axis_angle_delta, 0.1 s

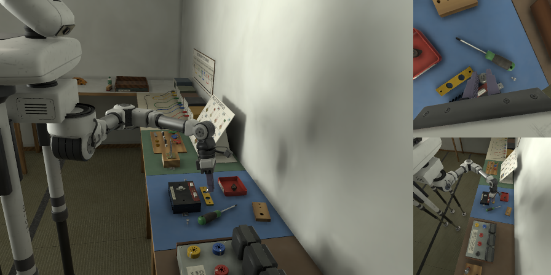R 694 103 98, 15 -22 -96, -26 -95 17, 18. Base. Camera 491 -907 709, 16 92 -37, 99 -14 7

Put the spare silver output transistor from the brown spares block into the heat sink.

position: -3.6 1.2 0.1; rotation: -0.31 -0.38 -0.87 22.9; gripper: 0.0
base: 0.0 0.0 0.0
